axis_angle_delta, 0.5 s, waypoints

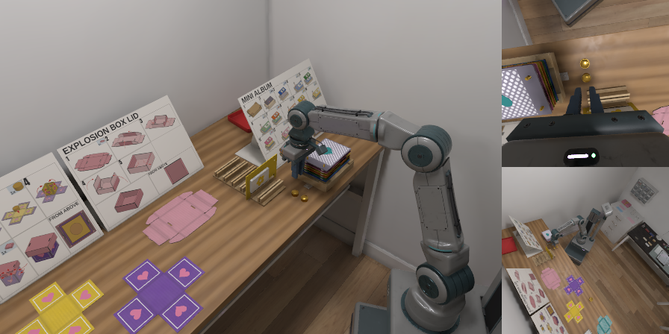R 514 -237 98, 4 0 -100, 48 88 2, 15. Base. Camera 363 725 924, 24 -74 -63, -96 -27 -5

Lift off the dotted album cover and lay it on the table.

position: -6.7 -4.8 2.6; rotation: 0.29 -0.62 -0.73 42.2
base: 0.0 0.0 0.0
